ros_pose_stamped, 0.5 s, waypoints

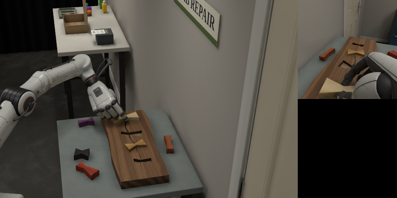R 511 598 57, 50 17 -85, 32 -95 0, 0, tips 29 57 177, 32 91 178, 8 57 91, -14 54 83, -30 53 77. Base. Camera 754 -1006 1090, -7 86 -50, 100 8 1
pose: {position: {x: 0.5113, y: 0.5982, z: 0.0575}, orientation: {x: -0.949, y: -0.156, z: -0.270, w: 0.044}}
gripper: {position: 0.0000}
thumb: {thumb_x: 0.0292, thumb_y: 0.0571, thumb_z: 0.1772}
index: {index_x: 0.0322, index_y: 0.0911, index_z: 0.1777}
middle: {middle_x: 0.0076, middle_y: 0.0568, middle_z: 0.0909}
ring: {ring_x: -0.0137, ring_y: 0.0537, ring_z: 0.0831}
little: {little_x: -0.0301, little_y: 0.0533, little_z: 0.0774}
base: {forward: 0.0000, left: 0.0000, turn_left: 0.000}

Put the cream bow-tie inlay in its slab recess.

pose: {position: {x: 0.5110, y: 0.5982, z: 0.0555}, orientation: {x: -0.949, y: -0.156, z: -0.270, w: 0.044}}
thumb: {thumb_x: 0.0342, thumb_y: 0.0630, thumb_z: 0.1724}
index: {index_x: 0.0312, index_y: 0.0857, index_z: 0.1746}
middle: {middle_x: 0.0076, middle_y: 0.0563, middle_z: 0.0913}
ring: {ring_x: -0.0141, ring_y: 0.0531, ring_z: 0.0832}
little: {little_x: -0.0293, little_y: 0.0535, little_z: 0.0776}
